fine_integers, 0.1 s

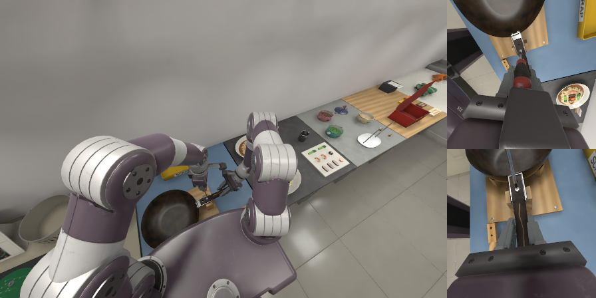R 300 -151 114, -1 68 -73, 100 1 0, 27. L 303 -68 275, 0 0 -100, 89 -46 0, 31. Base. Camera 10 -33 892, 56 -25 -79, -41 -91 0
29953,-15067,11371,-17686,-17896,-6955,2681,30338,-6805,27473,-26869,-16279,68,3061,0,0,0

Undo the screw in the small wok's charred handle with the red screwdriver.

29936,-15023,11377,-17679,-17889,-6967,50,30223,-6928,27486,-30045,-9097,61,2112,1,0,1
